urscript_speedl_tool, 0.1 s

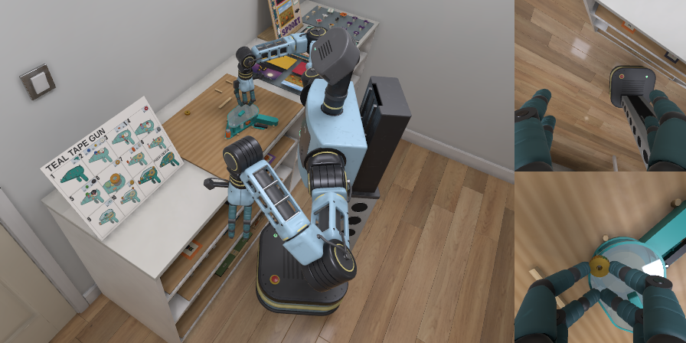R -2 996 1292, 0 100 -1, 51 0 -86, 18, tips 18 -17 130, 19 16 130, -19 7 127, -19 -7 127. L 1 790 553, 0 100 0, 4 0 100, 112, tips 19 66 131, 19 -66 131, -19 -66 131, -19 66 131. Base. Camera 1064, 4 75 66, 100 -6 0

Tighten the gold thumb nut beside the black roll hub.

speedl(in_tool([0.000, -0.042, -0.004, 0.01, -0.04, 2.15]), a=5) # right
rq_move(248) # right
set_thumb([0.000, 0.000, 0.000]) # right
set_index([0.000, 0.000, 0.000]) # right
set_middle([0.000, 0.000, 0.000]) # right
set_ring([0.000, 0.000, 0.000]) # right
speedl(in_tool([0.000, 0.000, 0.000, 0.00, 0.00, 0.00]), a=5) # left
rq_move(0) # left
set_thumb([0.000, 0.000, 0.000]) # left
set_index([0.000, 0.000, 0.000]) # left
set_middle([0.000, 0.000, 0.000]) # left
set_ring([0.000, 0.000, 0.000]) # left
set_base([0.000, 0.000, 0.00])
